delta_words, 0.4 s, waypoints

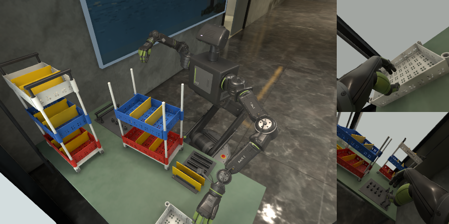R -194 597 1316, -20 92 -34, -45 -40 -80, 25, tips 15 27 124, 24 66 125, 6 67 125, -10 40 66, -22 39 60. L 112 893 315, -22 93 -28, 57 36 74, 34, tips 15 -22 124, 24 -72 126, 6 -71 125, -10 -41 66, -21 -39 60. Base. Camera 1002, -2 64 76, 100 2 0

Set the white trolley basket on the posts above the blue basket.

R right 0 tipaway 0 open 1t500499501r500500500l500500499 L left 1 down 40 near 1 tipaway 0 close 11t500495500i500506500m500505500l500500500 B500500500
